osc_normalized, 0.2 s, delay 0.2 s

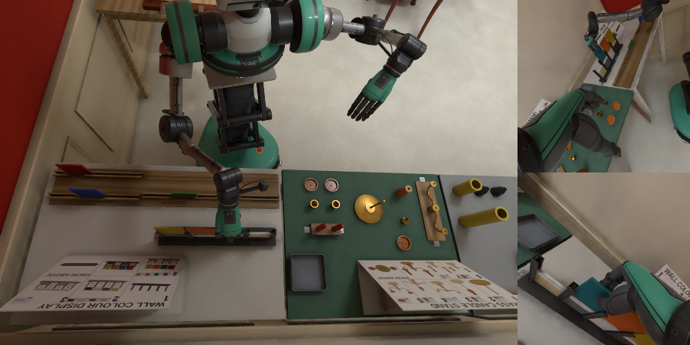R 640 -179 167, 4 -4 -100, 99 -16 5, 3, tips 14 35 125, 23 55 126, 5 53 126, -10 43 56, -22 42 51. L 346 333 307, 0 -1 -100, -58 81 -1, 90, tips 15 6 125, 21 -99 125, 4 -99 125, -12 -100 122, -28 -100 105. Base. Camera 774 -224 1083, -31 18 -93, 26 96 10

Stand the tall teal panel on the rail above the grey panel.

[0.000, 0.000, 0.000, 0.000, 0.000, 0.000, 0.75, 0.001, -0.033, 0.002, 0.000, 0.026, -0.001, 0.000, 0.034, 0.000, 0.002, -0.002, 0.012, -0.001, -0.003, 0.010, 0.000, 0.000, 0.000, 0.000, 0.000, 0.000, -0.88, 0.000, 0.000, 0.000, 0.000, 0.000, 0.000, 0.000, 0.000, 0.000, 0.000, 0.000, 0.000, 0.000, 0.000, 0.000, 0.000, 0.000, 0.000]
